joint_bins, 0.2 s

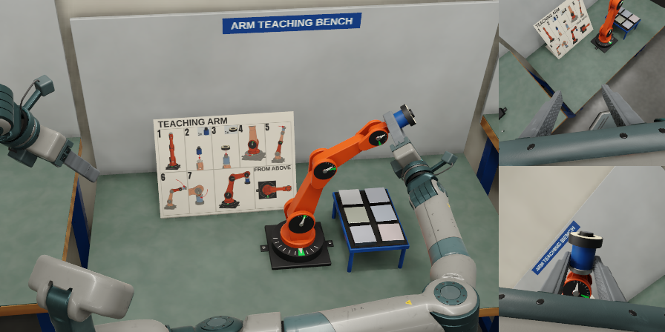R joints 59 107 -65 88 55 14 99, 567 -817 1128, 99 -11 10, 2 -57 -82, 43. L joints 134 19 -59 102 -63 96 -126, 380 -38 1308, 37 -40 -84, -73 -68 0, 76. Torso joints 549. Base. Camera -640 -82 2114, 74 -22 -64, -28 -96 1

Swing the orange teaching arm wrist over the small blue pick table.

133 125 113 123 146 136 137 66 128 128 128 128 128 128 128 152 128 128 128 128
